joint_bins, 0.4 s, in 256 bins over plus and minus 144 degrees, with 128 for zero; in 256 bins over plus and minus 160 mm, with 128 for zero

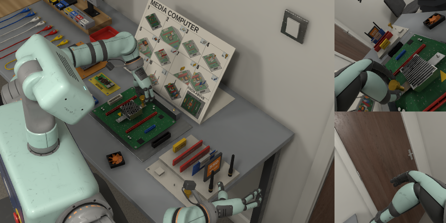R joints 1 14 -12 144 11 -72 111, 440 -176 257, 72 60 -34, 67 -73 11, 81, tips 13 -10 103, 18 89 104, 3 90 105. L joints 26 60 -19 72 126 -92 -51, 457 413 63, -1 1 -100, -27 96 1, 22, tips 13 -21 104, 18 -56 105, 3 -56 105. Torso joints 289. Base. Camera -85 -733 1306, 34 61 -72, 88 -48 1

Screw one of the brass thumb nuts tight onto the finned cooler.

128 128 128 128 128 128 128 255 128 128 128 128 128 128 128 128 128 116 133 129 148 92 158 179 82 128 128 128 127 126 128 128 126 128 128 128 128 128
